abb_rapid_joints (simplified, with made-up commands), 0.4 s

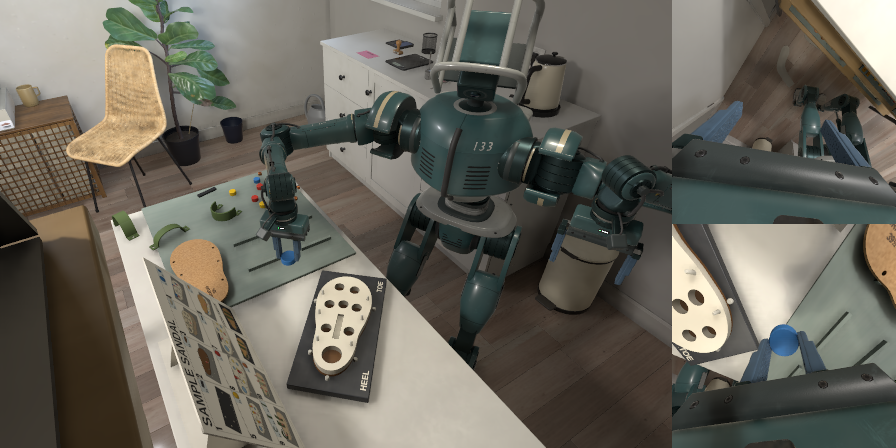R joints 72 58 -68 106 83 -99 26, 444 -286 115, 0 0 -100, 34 -94 0, 38. L joints 105 90 -72 135 114 -113 50, 258 343 252, 0 0 -100, 0 -100 0, 110. Torso joints 352. Base. Camera 1044 278 876, -64 -44 -63, -55 83 -2
T_ROB_R: MoveAbsJ [72.3,58.5,-68.2,106.4,82.7,-98.7,25.6], v10, fine, tool0;
T_ROB_R: g_MoveTo 37.7;
T_ROB_L: MoveAbsJ [104.7,90.2,-72.0,134.9,114.1,-112.5,49.6], v10, fine, tool0;
T_ROB_L: g_MoveTo 110.0;
Set_torso [351.8];
Set_base [0.0,0.0,0.0];

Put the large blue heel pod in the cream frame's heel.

T_ROB_R: MoveAbsJ [75.2,40.6,-69.7,93.5,79.2,-100.6,28.5], v300, fine, tool0;
T_ROB_R: g_MoveTo 34.6;
Set_base [-0.1,-0.2,0.0];
